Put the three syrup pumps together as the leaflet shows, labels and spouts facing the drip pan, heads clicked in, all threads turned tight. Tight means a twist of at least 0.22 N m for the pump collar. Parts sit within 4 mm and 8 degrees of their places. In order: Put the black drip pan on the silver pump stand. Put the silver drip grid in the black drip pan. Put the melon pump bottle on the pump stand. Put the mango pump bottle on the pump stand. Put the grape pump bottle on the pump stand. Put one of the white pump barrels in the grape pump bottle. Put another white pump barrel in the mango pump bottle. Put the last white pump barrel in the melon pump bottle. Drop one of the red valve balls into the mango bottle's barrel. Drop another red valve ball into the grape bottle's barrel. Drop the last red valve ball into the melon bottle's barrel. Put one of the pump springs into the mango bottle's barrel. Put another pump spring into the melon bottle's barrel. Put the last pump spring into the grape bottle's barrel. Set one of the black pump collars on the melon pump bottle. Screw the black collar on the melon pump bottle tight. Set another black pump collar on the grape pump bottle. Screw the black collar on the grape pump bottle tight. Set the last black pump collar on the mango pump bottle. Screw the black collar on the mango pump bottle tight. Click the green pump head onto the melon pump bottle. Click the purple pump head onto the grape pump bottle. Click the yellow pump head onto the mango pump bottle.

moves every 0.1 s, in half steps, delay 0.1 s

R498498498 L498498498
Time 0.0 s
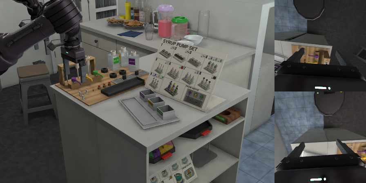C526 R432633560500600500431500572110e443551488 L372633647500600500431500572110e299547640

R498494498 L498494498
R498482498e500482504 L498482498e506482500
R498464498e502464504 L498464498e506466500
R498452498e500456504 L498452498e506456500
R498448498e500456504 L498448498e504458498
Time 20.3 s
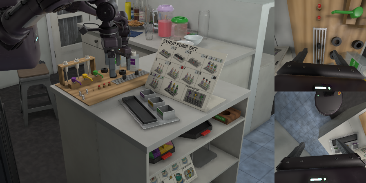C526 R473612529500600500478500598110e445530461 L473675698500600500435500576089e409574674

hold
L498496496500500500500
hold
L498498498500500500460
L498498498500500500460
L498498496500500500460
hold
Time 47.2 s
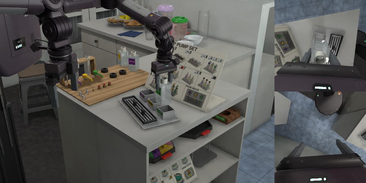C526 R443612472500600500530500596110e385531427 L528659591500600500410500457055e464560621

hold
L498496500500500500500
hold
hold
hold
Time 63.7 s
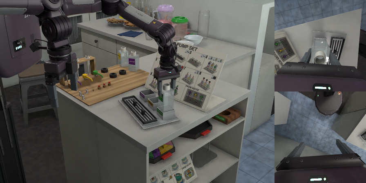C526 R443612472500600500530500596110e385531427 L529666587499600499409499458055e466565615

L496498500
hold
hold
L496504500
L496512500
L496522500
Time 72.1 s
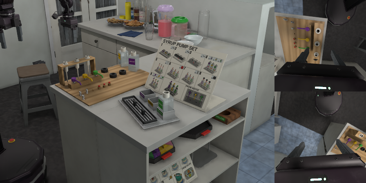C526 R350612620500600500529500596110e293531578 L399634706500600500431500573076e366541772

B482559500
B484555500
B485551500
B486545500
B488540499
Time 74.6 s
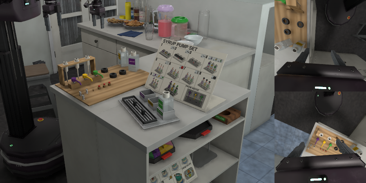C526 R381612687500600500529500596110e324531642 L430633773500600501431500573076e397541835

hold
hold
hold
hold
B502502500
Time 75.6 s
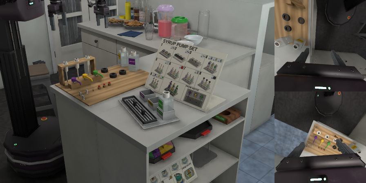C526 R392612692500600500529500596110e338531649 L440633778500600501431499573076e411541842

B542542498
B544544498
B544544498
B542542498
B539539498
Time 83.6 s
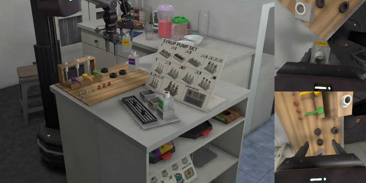C526 R461658715499600500432499573080e409554681 L477653772500600500400500501055e466556841

R590504576500450500500e580508596 L515470546500400500500e495478538
R583502570500456498500e568510593 L515470546500400500500e491472536
R569502557500462498500e552512585 L515472546500400500500e493484536
R547500539500474498500 L515470544500400500500e491482534
R528500523500484498500 L515470544500400500500e489482534
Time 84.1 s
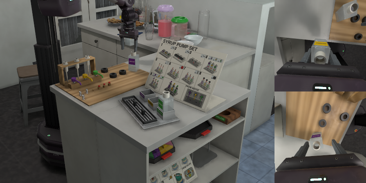C526 R484659734499600500408499540080e425556702 L482646785500600500442500419055e464550853

R512500508 L515470544502400500500e487478532
L513470544502400500500e489486530
L515470542500400498500e487482528
R498500500500500500500 L515472542500402500500e487486528
L513474538500412500500e488488522
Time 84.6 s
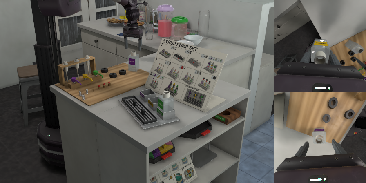C526 R487660736500600500406500535080e427556705 L487638797500600500532500405055e460545863

L511478534502424500500e490486514
L508484524502444500500e494490508
L504488512500466500500e498496504
L500494504500484500500
R496498498 L498496500
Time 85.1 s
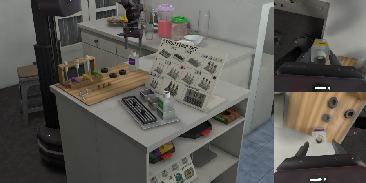C526 R487660736500600500406500535080e427556705 L490634804499600500576500436055e457542867

hold
hold
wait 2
R496498498 L496498498
R494500496 L496498496
hold
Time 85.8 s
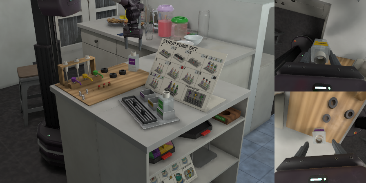C526 R487660735500600500406500535080e426556705 L489634804499600500577500436055e457542867

R496498498 L496498498
hold
hold
R498510498500502500500
R498522494500504500500
R498542494500506500500
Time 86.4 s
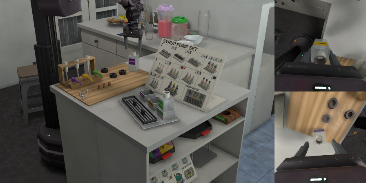C526 R487661735499600500407499536080e427558705 L489634804499600500577500436055e458542867

R500556494
R498558496500502498500
R498546498
R496528500
R496512500
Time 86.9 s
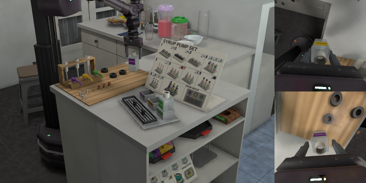C526 R487675734500600500408500539080e428567707 L489634804499600500577500436055e458542867

hold
R496502498
hold
hold
hold
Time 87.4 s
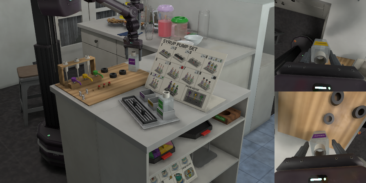C526 R487676734500600500408500539080e428567707 L489634804499600500577500436055e458542867

R498498500500500500460
R498498500500500500460
R496498500500500500460
R496498498500500500460
R496498498500500500460
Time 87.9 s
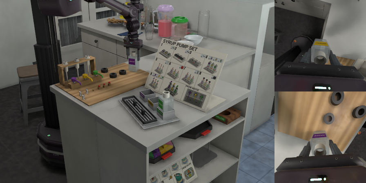C526 R487676734500600500408500539056e428567707 L489634804499600500577500436055e458542867

R496498498500500500490
R496492500500500500490
R496484500500500500490
R496470498
R494452494500498500500
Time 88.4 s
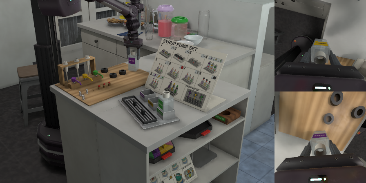C526 R487673734500600500408500539055e428565706 L489634804499600500577500436055e458542867

R484436488500492500500e488452482
R470426475500484500500
R455422459500474500500
R441422445502464500500
R429424437502458502500
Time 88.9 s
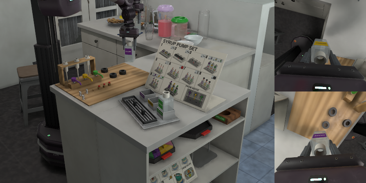C526 R478654726501600500402501520055e419549693 L489634804499600500577500436055e457543867

R425424432500456502500e431456433
R431430437500458502500
R439438445500462502500
R453452457500470500500
R467466471498480500500
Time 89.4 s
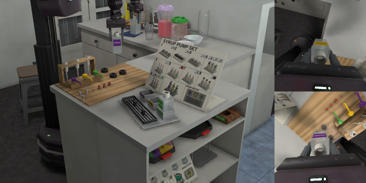C526 R462636710500600501401501484055e399539678 L489634803499600500577500436055e458543867

R480480484498490502500
R492492494500496502500
hold
hold
hold
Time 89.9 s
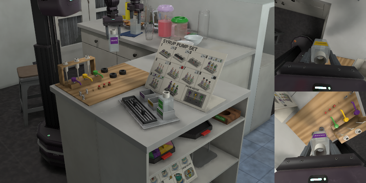C526 R459634708499600500402500479055e397537677 L489634803499600500577500436055e458543867

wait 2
B497497501
B491491503
B484483505
B478477506
B473471507
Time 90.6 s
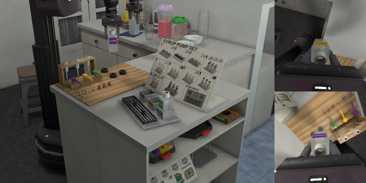C526 R455634707499600500403499478055e390537673 L484634802499600500578501437055e449542864

B468466509
B463461511
B460457512
B457454512
B455451513
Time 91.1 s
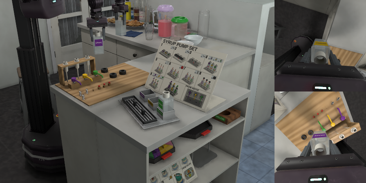C526 R433634696499600500403499474055e369537660 L458634792499600500580500440055e420543853

B453450514
B453450514
B454450513
B455451513
B457454513
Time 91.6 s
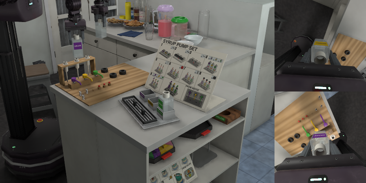C526 R405634680500600500405500469055e344537641 L426634778500600500583500444055e385543837

B460458512
B465462510
B469467509
B474473508
B479479506
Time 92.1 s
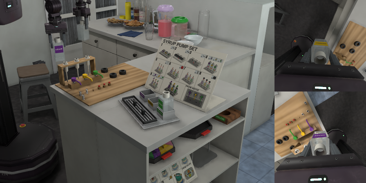C526 R385634668500600500406500465055e327537628 L401634766500600500585500448055e359543824

B485484504
B492491502
B498496501
B501494501
B502487502
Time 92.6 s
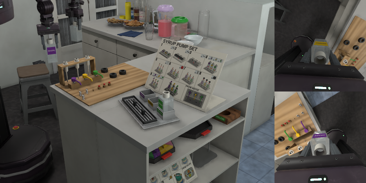C526 R379634664500600500407500464055e323537623 L394634762500600500586500449055e354543820

B504480503
R492498492 B505472504
B506464505
B507458506
B509453507
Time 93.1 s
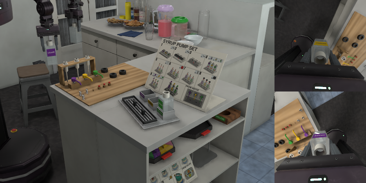C526 R381634651500600500407500463055e325537607 L394634750500600500586500450055e353542805

B510448508
B510444508
B510441509
B511439509
B512437509
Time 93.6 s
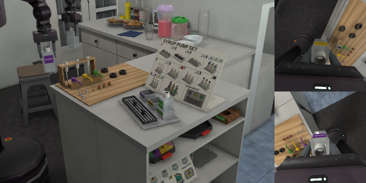C526 R385634624499600500408499460055e330537578 L395634724499600500588500453055e351543776

B512436509
B512437509
B511439509
B511441509
B510444509
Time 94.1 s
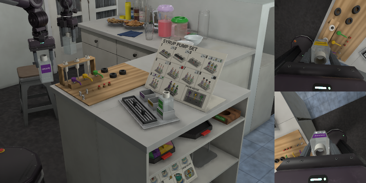C526 R390634593499600500410500457055e337537545 L397634692499600500590501456055e351543744

B510448508
B509453507
B508458506
B506464505
B505471504
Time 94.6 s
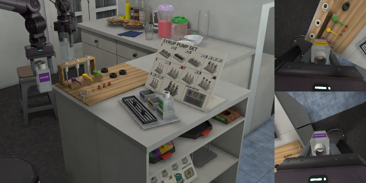C526 R395634570499600500411500454055e343537522 L399634669499600500591501458055e352543721

B504479503
B502487502
B501494501
B504496501
B511492500
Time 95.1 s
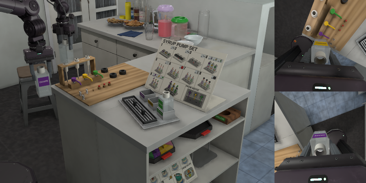C526 R396634562500600500411500454055e345537516 L400634662500600500591500459055e352543715

B520486500
B528480499
B535474499
B539471499
B542470500
